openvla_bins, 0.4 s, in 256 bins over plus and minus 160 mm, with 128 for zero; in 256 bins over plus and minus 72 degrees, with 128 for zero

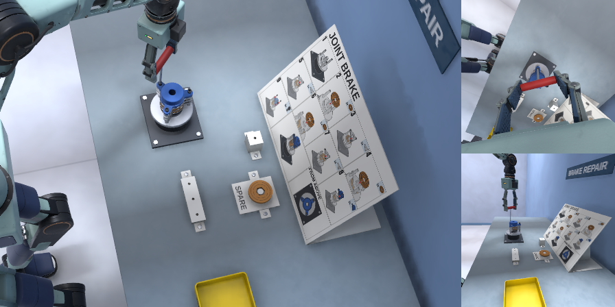R -155 -209 1580, -8 42 90, 47 -78 41, 78. Base. Camera 2384, 9 -43 -90

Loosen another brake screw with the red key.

128 125 129 136 93 51 126 128 128 128
